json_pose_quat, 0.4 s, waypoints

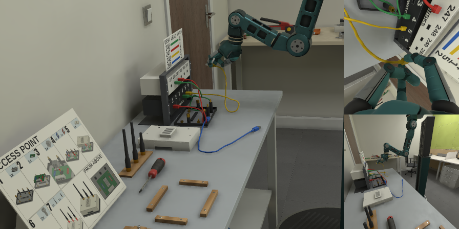R 512 137 989, 74 7 -67, 67 3 74, 23, tips 0 29 106, 13 7 150, -13 7 150. Base. Camera -857 1804 1556, 66 -67 -34, -73 -68 -8
{"arm": {"position": [0.512, 0.137, 0.989], "rotation": [0.268, 0.624, 0.667, 0.306], "gripper": 0.023, "thumb": [0.000, 0.029, 0.106], "index": [0.013, 0.007, 0.150], "middle": [-0.013, 0.007, 0.150]}, "base": [0.000, 0.000, 0.000]}

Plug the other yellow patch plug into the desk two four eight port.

{"arm": {"position": [0.521, 0.200, 0.979], "rotation": [0.196, 0.480, 0.793, 0.320], "gripper": 0.008, "thumb": [0.000, 0.029, 0.105], "index": [-0.005, -0.002, 0.138], "middle": [0.005, -0.002, 0.138]}}
